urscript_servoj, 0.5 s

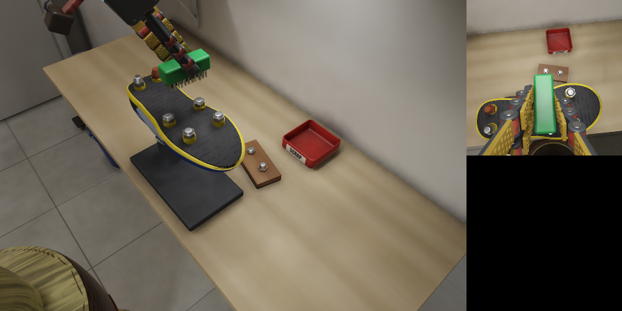R joints -6 -28 17 109 -3 54 8, 468 34 319, 47 0 -88, 0 -100 0, 27. Torso joints 44. Camera 255 -394 632, 39 54 -75, 81 -59 -1
servoj([-0.1043, -0.4909, 0.3010, 1.8975, -0.0584, 0.9482, 0.1314])
rq_move(203)
set_torso([0.044])

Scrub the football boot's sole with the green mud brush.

servoj([0.1859, -0.3973, 0.3270, 1.8418, 0.0236, 0.8752, -0.0644])
rq_move(219)
